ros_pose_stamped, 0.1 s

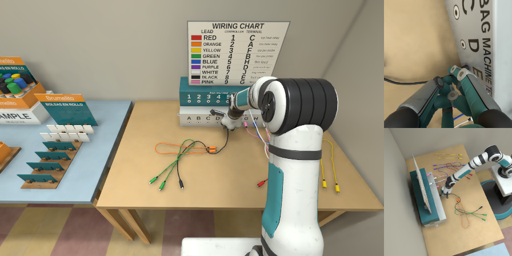R 695 -6 881, 33 -1 -94, 29 -95 11, 16, tips 0 24 107, 14 -6 151, 8 13 150, 4 -8 126, 22 9 80. Base. Head 0 45. Camera 25 187 1557, 71 0 -71, 0 -100 0
pose: {position: {x: 0.6953, y: -0.0062, z: 0.8815}, orientation: {x: 0.974, y: 0.152, z: 0.165, w: 0.028}}
gripper: {position: 0.0156}
thumb: {thumb_x: 0.0000, thumb_y: 0.0238, thumb_z: 0.1066}
index: {index_x: 0.0139, index_y: -0.0063, index_z: 0.1506}
middle: {middle_x: 0.0076, middle_y: 0.0130, middle_z: 0.1504}
ring: {ring_x: 0.0038, ring_y: -0.0076, ring_z: 0.1260}
little: {little_x: 0.0225, little_y: 0.0090, little_z: 0.0803}
base: {forward: 0.0000, left: 0.0000, turn_left: 0.000}
head: {pan: 0.001, tilt: 0.785}

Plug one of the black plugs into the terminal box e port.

pose: {position: {x: 0.6943, y: -0.0063, z: 0.8815}, orientation: {x: 0.974, y: 0.152, z: 0.164, w: 0.028}}
gripper: {position: 0.0272}
thumb: {thumb_x: 0.0000, thumb_y: 0.0278, thumb_z: 0.0994}
index: {index_x: 0.0206, index_y: -0.0072, index_z: 0.1511}
middle: {middle_x: 0.0120, middle_y: 0.0172, middle_z: 0.1508}
ring: {ring_x: 0.0101, ring_y: -0.0141, ring_z: 0.1148}
little: {little_x: 0.0201, little_y: 0.0068, little_z: 0.0934}
